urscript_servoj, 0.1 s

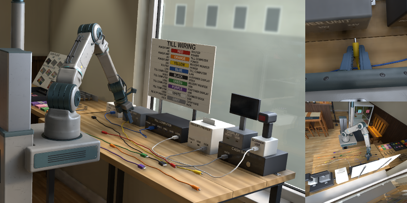R joints -43 44 -14 101 -23 13 55, 598 288 856, 45 1 -89, 3 -100 0, 11. Torso joints 521. Base. Camera -694 -1531 1410, 61 77 -19, 79 -61 7
servoj([-0.7554, 0.7758, -0.2395, 1.7710, -0.3996, 0.2271, 0.9607])
rq_move(229)
set_torso([0.521])
set_base([0.000, 0.000, 0.0000])

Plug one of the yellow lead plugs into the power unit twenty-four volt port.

servoj([-0.7532, 0.7862, -0.2449, 1.7517, -0.4011, 0.2254, 0.9598])
rq_move(255)
set_base([0.000, 0.000, -0.0003])
